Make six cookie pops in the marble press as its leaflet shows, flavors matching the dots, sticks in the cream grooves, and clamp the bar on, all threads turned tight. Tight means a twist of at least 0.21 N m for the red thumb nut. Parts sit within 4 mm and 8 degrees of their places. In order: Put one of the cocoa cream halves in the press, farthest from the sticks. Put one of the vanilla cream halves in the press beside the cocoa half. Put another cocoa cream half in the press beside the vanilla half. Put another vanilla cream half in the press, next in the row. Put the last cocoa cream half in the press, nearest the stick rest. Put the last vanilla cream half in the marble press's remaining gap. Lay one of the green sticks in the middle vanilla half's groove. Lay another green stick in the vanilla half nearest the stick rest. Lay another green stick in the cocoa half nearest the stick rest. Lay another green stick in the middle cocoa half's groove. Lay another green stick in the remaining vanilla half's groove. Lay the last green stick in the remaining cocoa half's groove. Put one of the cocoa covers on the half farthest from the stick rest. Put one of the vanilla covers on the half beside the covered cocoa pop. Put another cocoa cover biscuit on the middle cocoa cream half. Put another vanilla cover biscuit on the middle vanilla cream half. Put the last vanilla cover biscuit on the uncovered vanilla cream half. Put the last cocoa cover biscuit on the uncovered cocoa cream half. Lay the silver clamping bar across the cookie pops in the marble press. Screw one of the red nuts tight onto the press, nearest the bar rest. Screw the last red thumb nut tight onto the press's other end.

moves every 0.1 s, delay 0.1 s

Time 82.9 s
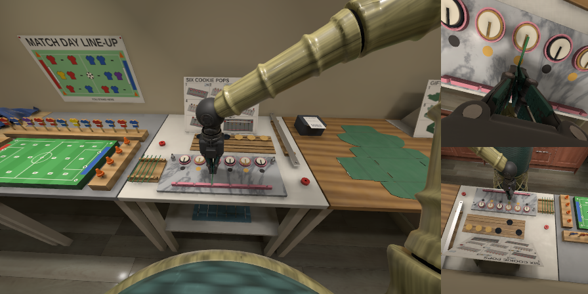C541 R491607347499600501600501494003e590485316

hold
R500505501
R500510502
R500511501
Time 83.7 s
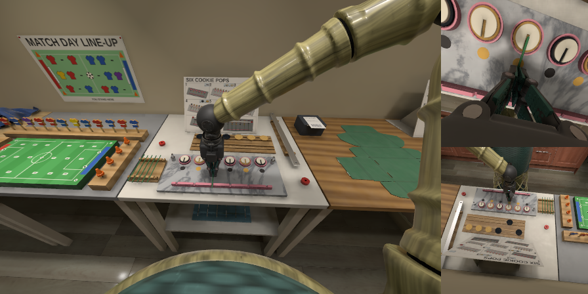C541 R491612348500600501600500494003e587487319

R499501500
hold
R500501500
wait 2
R500501500500500500510
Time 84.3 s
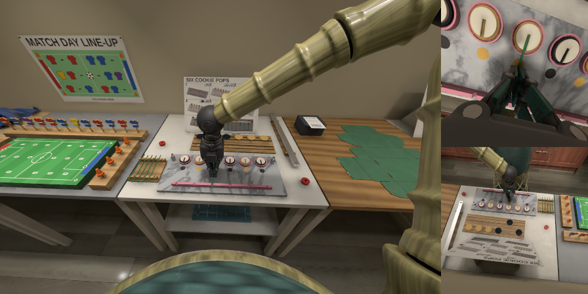C541 R491613348500600501600500494003e587487319

R500501500501500500509
hold
R499500499500500500500
R499497500e503502501
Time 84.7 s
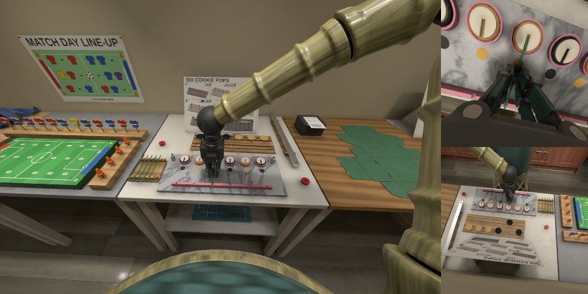C541 R491613347500600501600501494015e587486319

R500493500e505501499
R496485500e503497496
R489477501e498494494
R474478504e483494500
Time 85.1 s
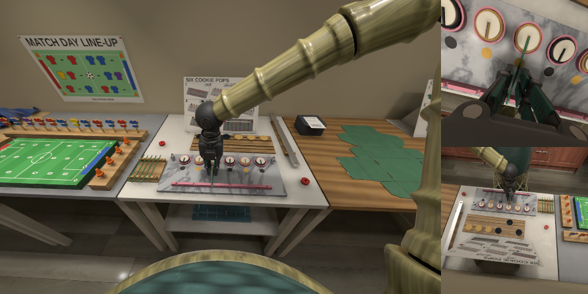C541 R489607348499600501600501494015e587485317

R455485507e463497509
R442493508e449501515
R438498508e445505516
R438500508e444508515
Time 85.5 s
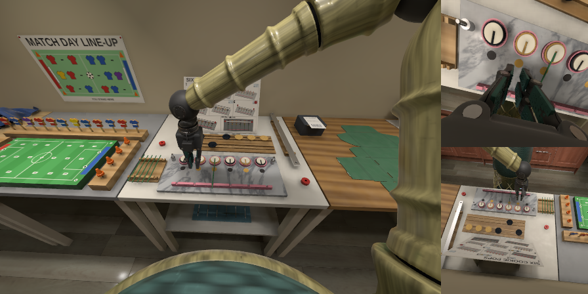C541 R470602351500600501600500494015e574485321

R438501509e445510513
R439503509e446512511
R440505508e447515510
R448508507e454515508
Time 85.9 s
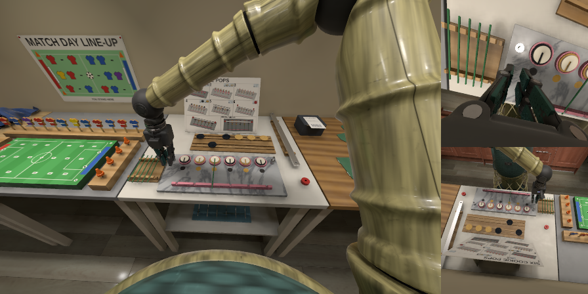C541 R439603355500600500600500494015e543491328

R462511505e465514506
R478509503e479509504
R491504502e492504502
Re499501500
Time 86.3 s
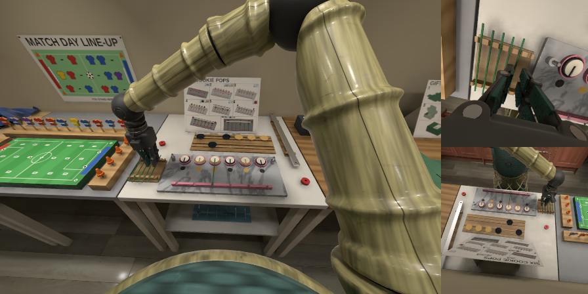C541 R428607357500600501600500494015e533495330

R501500500
hold
hold
R500506499500501500494
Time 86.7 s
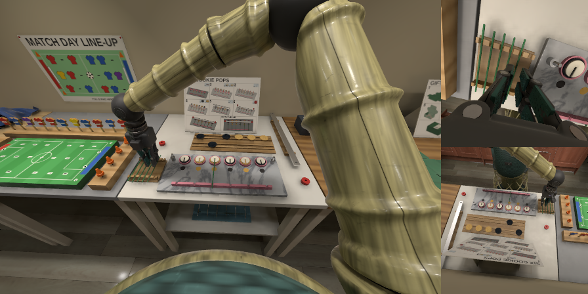C541 R428607357499600501600501494015e533495330

R500512498
R500514498
R500512499e497506504
R500509500
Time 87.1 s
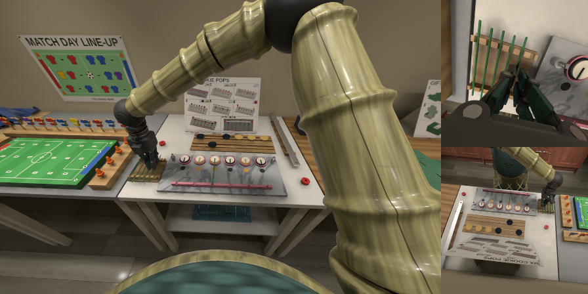C541 R428612356500600501600500493008e531496331

R500507500
R500505500
hold
hold
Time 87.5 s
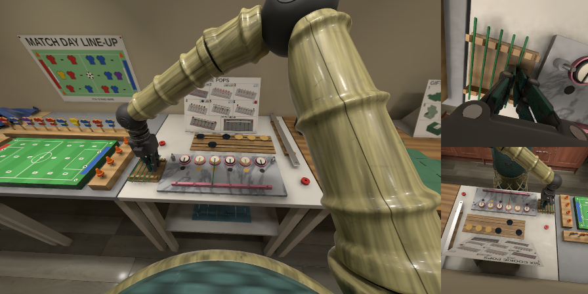C541 R428614356499600501600501493008e531498332

hold
R500500499500500500492
hold
R500500500
hold
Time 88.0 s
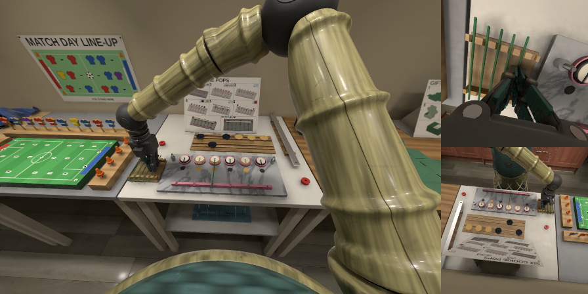C541 R428614356499600501600501493003e531497332

R500497500
R500493500
R503485499
R508477498e514489495
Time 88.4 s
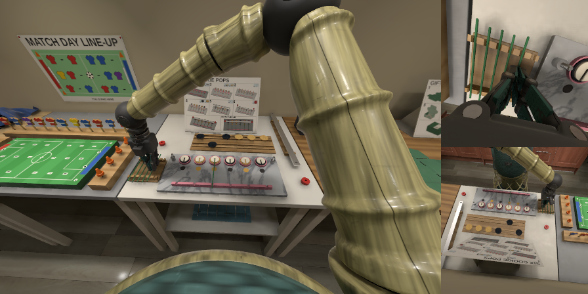C541 R428612356499600501600501493003e531497331

R522476496e526486494
R542484494e540484493
R555491492e549484492
R559496490e552486491
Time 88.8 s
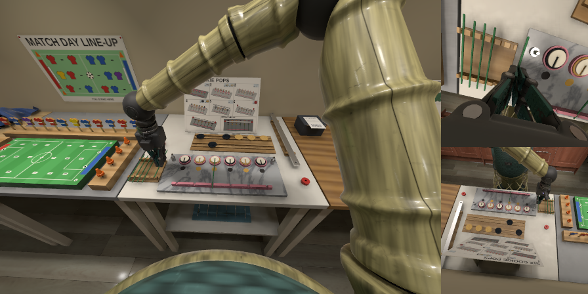C541 R441604354499600502600501493003e543491328

R558501490e550490491
R556504491e548493490
R549506492e540496491
R537507493499499499500e529498493
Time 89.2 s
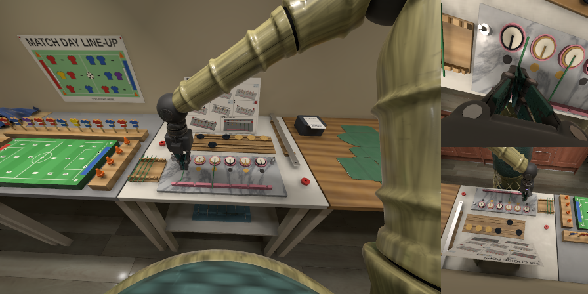C541 R468605349499600501600501494003e569485322

R522506496e516500496
R508503498e506500499
hold
hold
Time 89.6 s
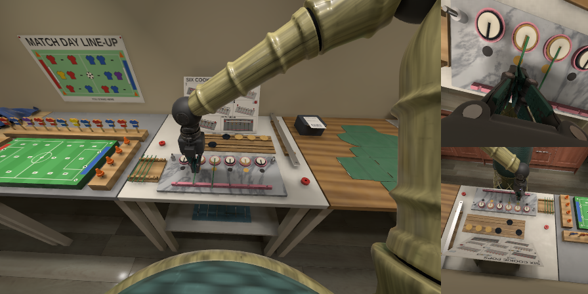C541 R474606348499600501600501494003e574485321

hold
R500505501
R500511501
R500512501
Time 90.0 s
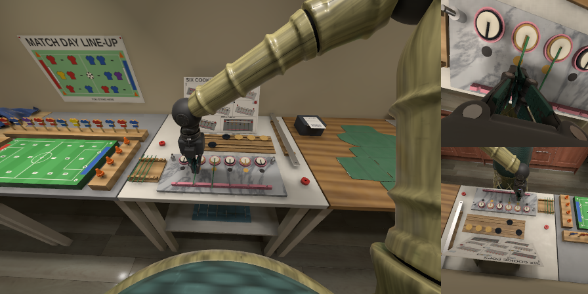C541 R474609348500600500600500494003e572486322

R500510500501500500500
R500507500
R500505500e500504504
R500504500e501504504
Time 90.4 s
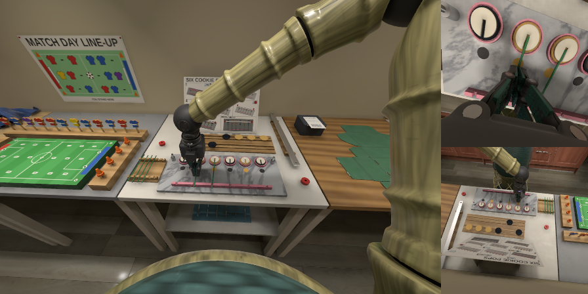C541 R474612348500600501600500494003e571487324

Re500501501
hold
hold
R500501500500500500510
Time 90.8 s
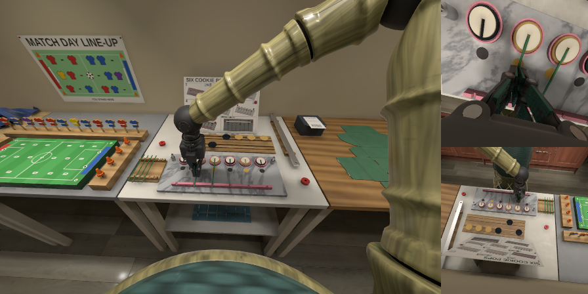C541 R474613348500600501600500494003e571487324

R500501500500500500509
hold
hold
R499499500
R499495500
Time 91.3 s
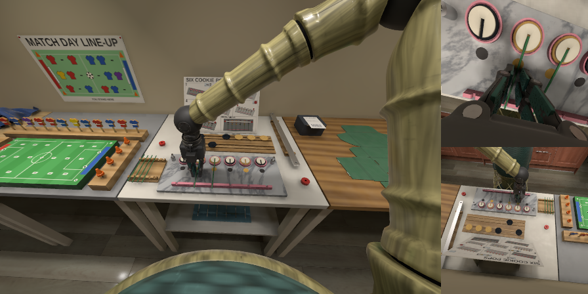C541 R474613348500600501600500494015e571487324

R499490500
R496482500
R489478501
R473481504e483499502
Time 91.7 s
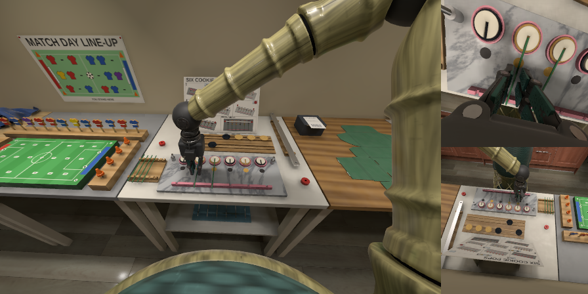C541 R473609348500600501600500494015e572485322

R457488507e468504509
R449495509e457507510
R447499508500501500500e453509510
R447501507e453511509
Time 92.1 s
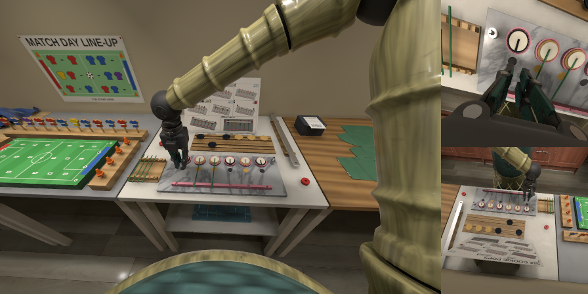C541 R457603351500600501600500494015e559486324

R447502508e454512508
R450505508e456514507
R455508507e460515506
R465510505e468513505
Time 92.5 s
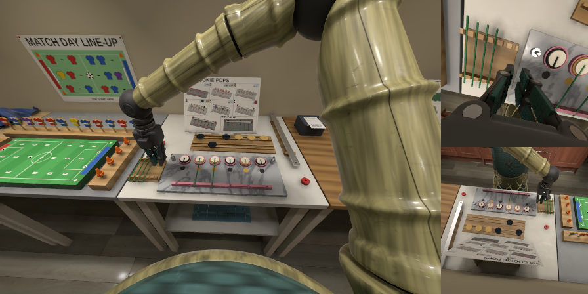C541 R434603355500600501600500493015e539492329

R476509504e478510504
R488506502
hold
hold
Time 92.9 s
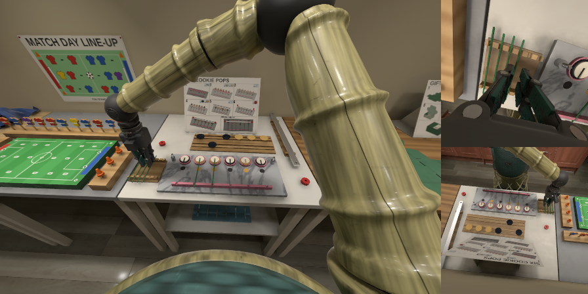C541 R423607357500600501600500493015e528496330

hold
R500506499500500500494
R500512497
R499513497
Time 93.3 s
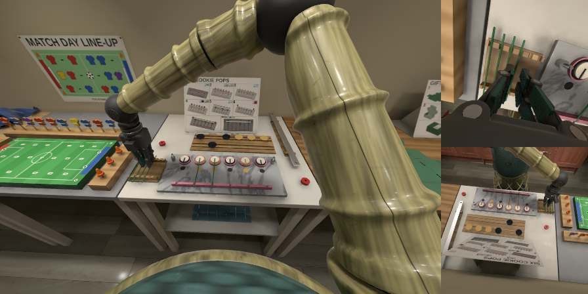C541 R423609356500600501600500493010e527497331

R499512498
R500510499
R501507500e501505504
R501504500e502504503
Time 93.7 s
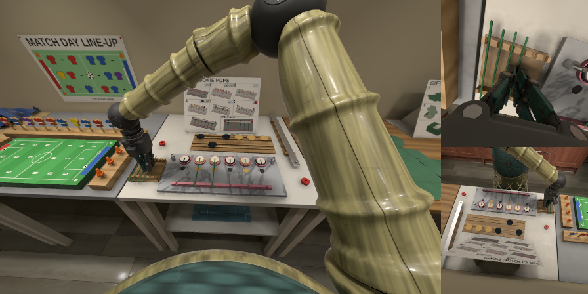C541 R423614356500600501600500493008e526498331

R500502500
hold
hold
hold
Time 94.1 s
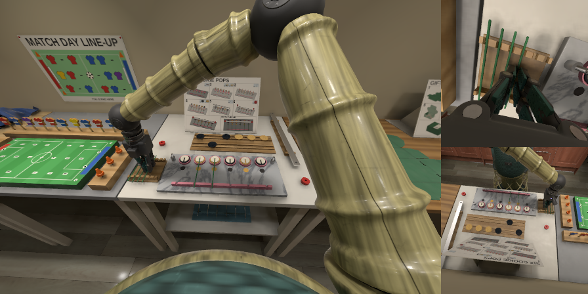C541 R423615356500600501600500493008e526499332

R500500500500500500492
hold
hold
hold
